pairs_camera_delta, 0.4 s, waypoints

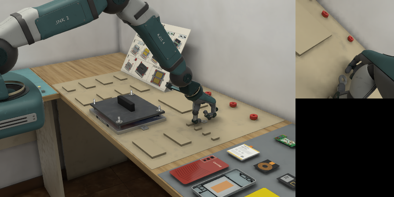R 209 87 1327, 5 93 37, 86 -23 46, 18, tips 17 24 107, 17 70 108, 6 43 74. Base. Camera 568, -3 -93 -36

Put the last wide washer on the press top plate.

position x=+0 y=+3 z=+1 rotation rx=+0.0 ry=-0.4 rz=-0.4 grip=-8 thumb thumb_x=+0 thumb_y=+5 thumb_z=+0 index index_x=+1 index_y=-7 index_z=+0 middle middle_x=+0 middle_y=+0 middle_z=+0 | base forward=+0 left=+0 turn_left=+0.0
